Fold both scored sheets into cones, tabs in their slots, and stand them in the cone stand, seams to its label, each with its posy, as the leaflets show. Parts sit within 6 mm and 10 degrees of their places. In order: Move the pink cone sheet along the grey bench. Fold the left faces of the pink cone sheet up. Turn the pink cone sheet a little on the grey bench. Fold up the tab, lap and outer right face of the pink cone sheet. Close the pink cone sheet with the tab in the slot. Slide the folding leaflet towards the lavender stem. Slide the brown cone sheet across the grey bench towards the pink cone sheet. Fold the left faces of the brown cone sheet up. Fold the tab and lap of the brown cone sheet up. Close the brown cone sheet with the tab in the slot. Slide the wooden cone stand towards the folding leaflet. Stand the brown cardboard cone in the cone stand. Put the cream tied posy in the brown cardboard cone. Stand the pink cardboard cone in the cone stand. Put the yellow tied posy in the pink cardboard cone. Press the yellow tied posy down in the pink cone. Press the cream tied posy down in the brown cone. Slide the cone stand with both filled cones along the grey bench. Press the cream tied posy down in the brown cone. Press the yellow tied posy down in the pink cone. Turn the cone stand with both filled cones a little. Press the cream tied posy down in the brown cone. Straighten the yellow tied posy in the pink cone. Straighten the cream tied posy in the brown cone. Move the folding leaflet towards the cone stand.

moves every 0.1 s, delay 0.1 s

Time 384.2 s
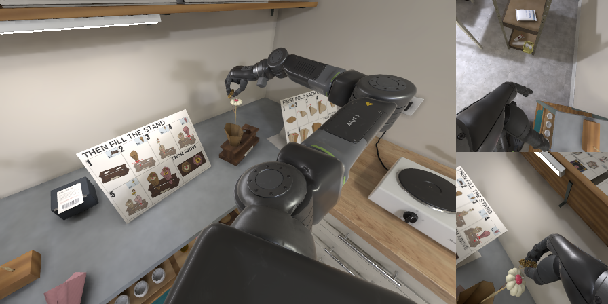C542 R506572423468589534416457534005t515534625i524554626m507555625r490541561l478540555e578541334 L372577171476566571532436570096t515512623i523396625m507394626r490459566l479461560e446551102 E432542

hold
hold
R498498499
hold
R498499500
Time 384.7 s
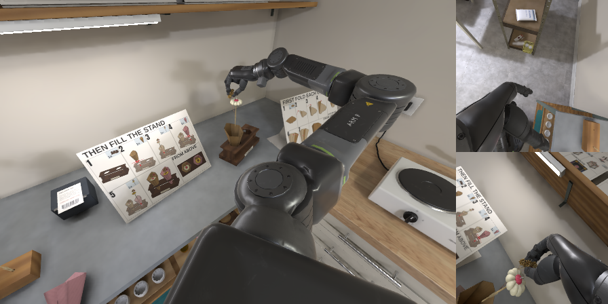C542 R505571423468589534416457534005t515534625i524554626m507555625r490541561l478540555e578540334 L372577171476566571532436570096t515512623i523396625m507394626r490459566l479461560e446551102 E432542

R498499500
hold
hold
hold
hold
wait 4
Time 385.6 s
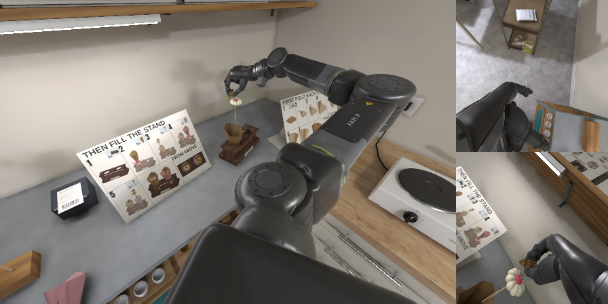C542 R505571423468589534416457534005t515534625i524554626m507555625r490541561l478540555e578540334 L372577171476566571532436570096t515512623i523396625m507394626r490459566l479461560e446551102 E432542

hold
hold
hold
hold
hold
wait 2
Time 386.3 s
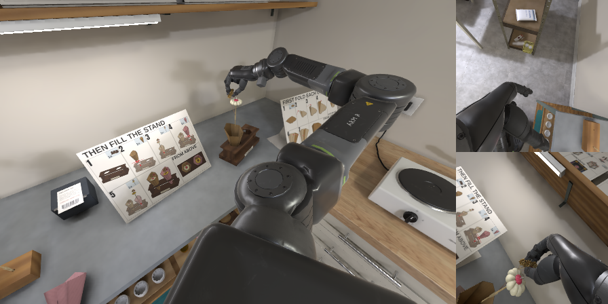C542 R505571423468589534416457534005t515534625i524554626m507555625r490541561l478540555e578540334 L372577171476566571532436570096t515512623i523396625m507394626r490459566l479461560e446551102 E432542

hold
hold
hold
hold
hold
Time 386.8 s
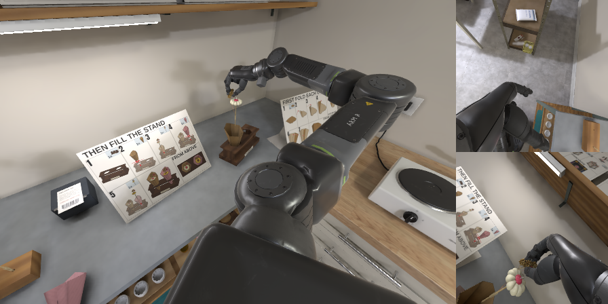C542 R505571423468589534416457534005t515534625i524554626m507555625r490541561l478540555e578540334 L372577171476566571532436570096t515512623i523396625m507394626r490459566l479461560e446551102 E432542

hold
hold
hold
hold
hold
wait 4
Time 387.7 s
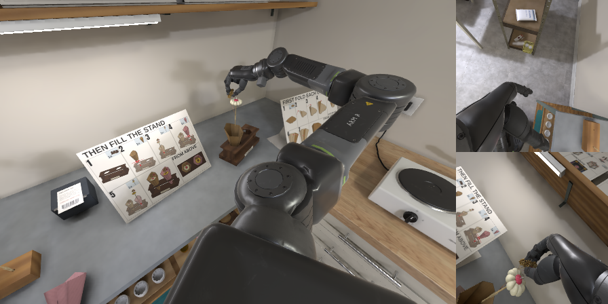C542 R505571423468589534416457534005t515534625i524554626m507555625r490541561l478540555e578540334 L372577171476566571532436570096t515512623i523396625m507394626r490459566l479461560e446551102 E432542

hold
hold
hold
hold
hold
hold
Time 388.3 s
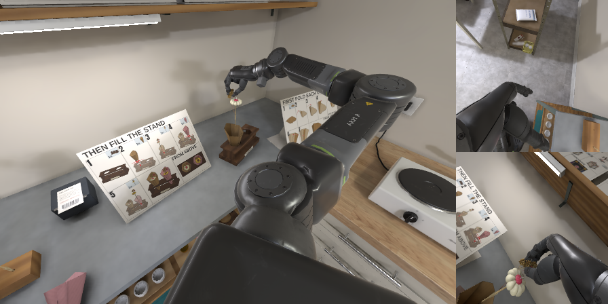C542 R505571423468589534416457534005t515534625i524554626m507555625r490541561l478540555e578540334 L372577171476566571532436570096t515512623i523396625m507394626r490459566l479461560e446551102 E432542

hold
hold
hold
hold
hold
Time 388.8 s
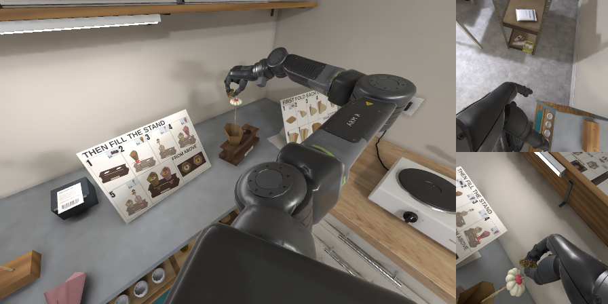C542 R505571423468589534416457534005t515534625i524554626m507555625r490541561l478540555e578540334 L372577171476566571532436570096t515512623i523396625m507394626r490459566l479461560e446551102 E432542

hold
hold
hold
hold
hold
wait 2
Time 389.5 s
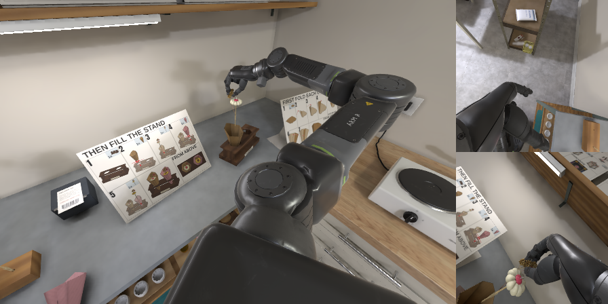C542 R505571423468589534416457534005t515534625i524554626m507555625r490541561l478540555e578540334 L372577171476566571532436570096t515512623i523396625m507394626r490459566l479461560e446551102 E432542

hold
hold
hold
hold
hold
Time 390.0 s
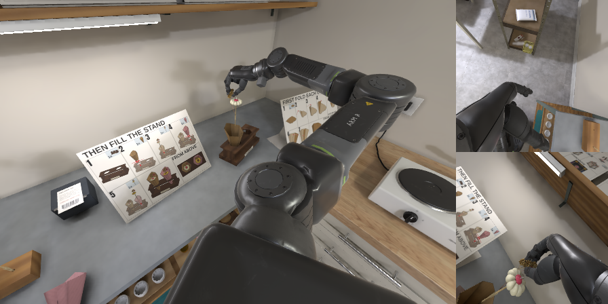C542 R505571423468589534416457534005t515534625i524554626m507555625r490541561l478540555e578540334 L372577171476566571532436570096t515512623i523396625m507394626r490459566l479461560e446551102 E432542

hold
hold
hold
hold
hold
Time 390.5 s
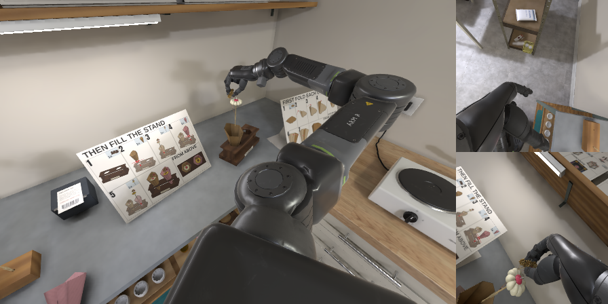C542 R505571423468589534416457534005t515534625i524554626m507555625r490541561l478540555e578540334 L372577171476566571532436570096t515512623i523396625m507394626r490459566l479461560e446551102 E432542

hold
hold
hold
hold
hold
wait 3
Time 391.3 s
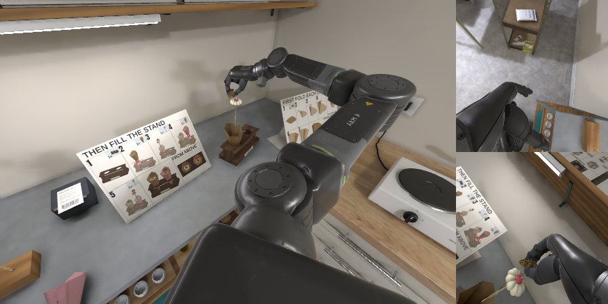C542 R505571423468589534416457534005t515534625i524554626m507555625r490541561l478540555e578540334 L372577171476566571532436570096t515512623i523396625m507394626r490459566l479461560e446551102 E432542

hold
R498506500499499499500
R497515499499498498500
R497525499499498497500
R497532499499498497500e498504503
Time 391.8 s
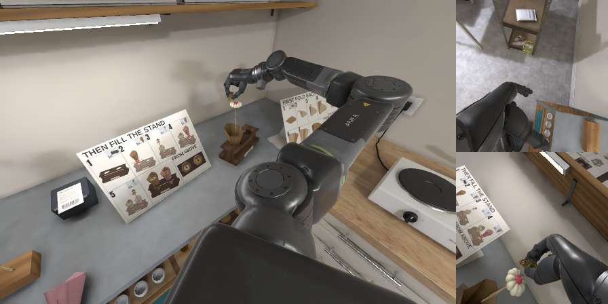C542 R505577423470590532414460532005t515534625i524554626m507555625r490541561l478540555e578542335 L372577171476566571532436570096t515512623i523396625m507394626r490459566l479461560e446551102 E432542

R497539499500499497500e499510503
R498544499500499498500e499516504
R498544499e500524503
R499543500e500525502
R498538500
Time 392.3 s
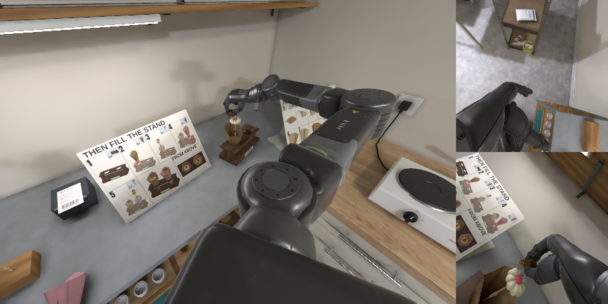C542 R504599422471591531413462531005t515534625i524554626m507555625r490541561l478540555e577551337 L372577170476566571532436570096t515512623i523396625m507394626r490459566l479461560e446551102 E432542

R499531500
R499524500
R499518499e499516500
R498513499e500515499
R499511500e500509499
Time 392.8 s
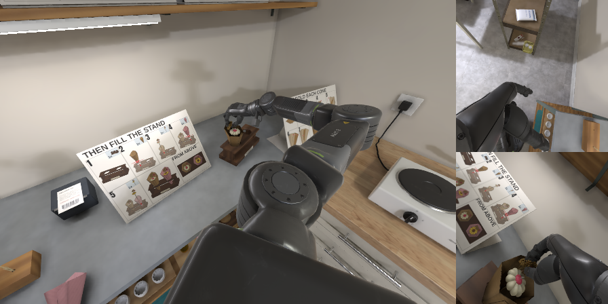C542 R504611422471591531413462531005t515534625i524554626m507555625r490541561l478540555e576559337 L372578170476566571532436570096t515512623i523396625m507394626r490459566l479461560e446551102 E432542

R499509500e499504501
R499505500e499501501
R499503499e500501500 L498500500
Re500501500
hold
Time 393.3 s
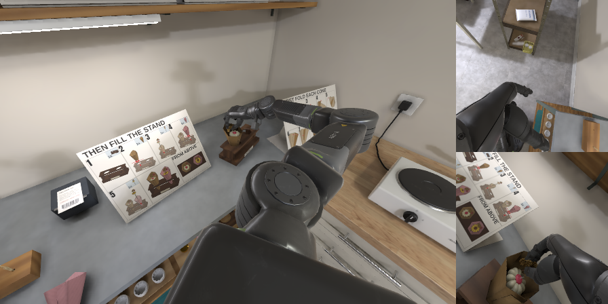C542 R504613423471590531413462531005t515535625i524554626m507555625r490541561l478540555e576560338 L372577171476566571532436570096t515512623i523396625m507394626r490459566l479461560e446551102 E432542

R499502500
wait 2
Rt501503499i499498499
Rt500501500i500499500m500499500
Rt500499500i500501500m500501500
Rt500498500i500501500m500502500
Rt500498500i500502500m500503500
Rt500497500i500503500m500504500
Rt500497500i500504500m500505501
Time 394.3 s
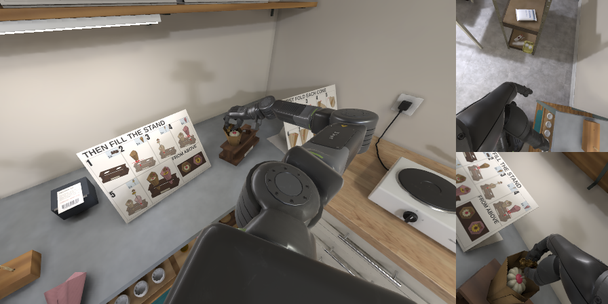C542 R504614423471591531413462531010t515532625i524557626m506557624r490541561l478540555e576560338 L372577171476566571532436570096t515512623i523396625m507394626r490459566l479461560e446551102 E432542

Rt500499500m500505501
hold
Rm501504501
R497497500
R496488501i500500499
R495476502
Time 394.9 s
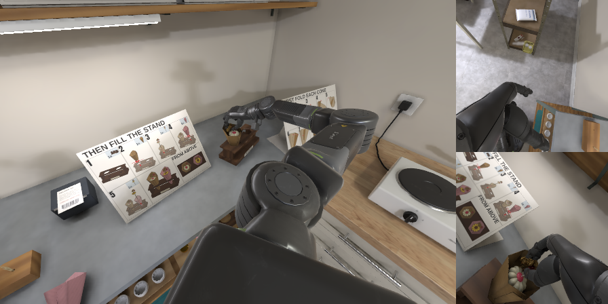C542 R504613422472591531413462531014t515531625i524560626m507560625r490541561l478540555e576559338 L372577171476566571532436570096t515512623i523396625m507394626r490459566l479461560e445551102 E432542

R496465502i500501500m500501500r500500501l500500501
R498463501t500501500m499499500r500500502l500500502
R499475500l501499503
Rt500501500r500500502l501499503
Rt500501500r500500502
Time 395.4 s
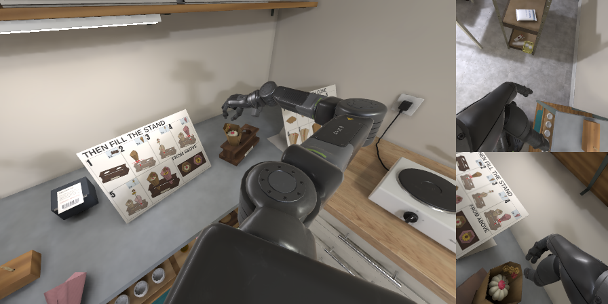C542 R503600423472591531413462531015t515532625i524561626m506561625r490541563l478540558e577554337 L372577171476566571532436570096t515512623i523396625m507394626r490459566l479461560e446551102 E432542

Rr500500502
Rr500500502
hold
hold
hold
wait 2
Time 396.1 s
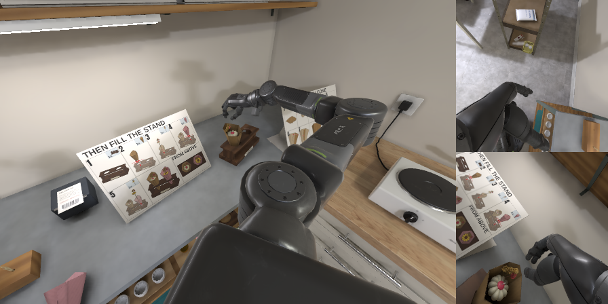C542 R503600423472591531413462531014t515532625i524561626m506561625r490541566l479539559e576554337 L372577171476566571532436570096t515512623i523396625m507394626r490459566l479461560e446551102 E432542

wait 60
R497500499500499500500t500495500i500505500m500505500
R496500498500498500500t500489500i500511500m500511500
R495500498500497499500t500485500i500515500m500515500
R494500497t500483500i500517500m500517500
R493501497500498500500t500486500i500514500m500514500
R494501497500497500500
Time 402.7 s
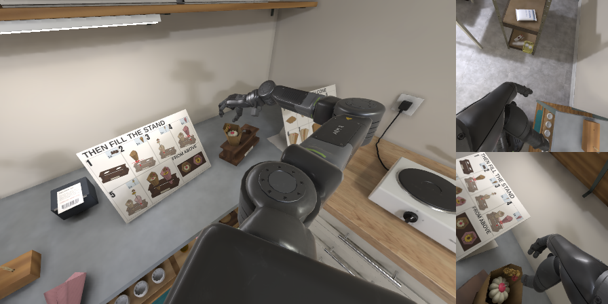C542 R501600422471591530412463528054t515513625i524582626m506582625r490541566l479539559e576554338 L372577171476566571532436570096t515512623i523396625m507394626r490459566l479461560e446551102 E432542

R495500498500497500500
R495500498500498500500
R495500498500498500500
R496502498500498500500
R498513499500498500500
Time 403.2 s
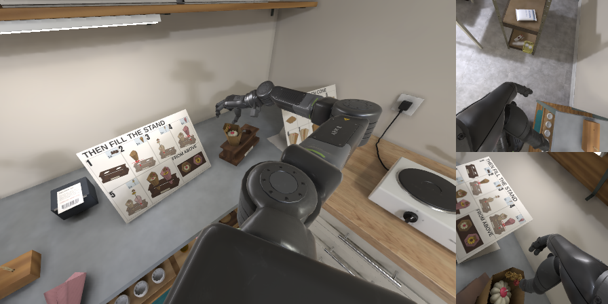C542 R500601421470591529411462524062t515509625i524585626m506585625r490541566l479539559e575556339 L372577171476566571532436570096t515512623i523396625m507394626r490459566l479461560e446551102 E432542

R498523499
R498525500
R499520500
R499515500
R499511500
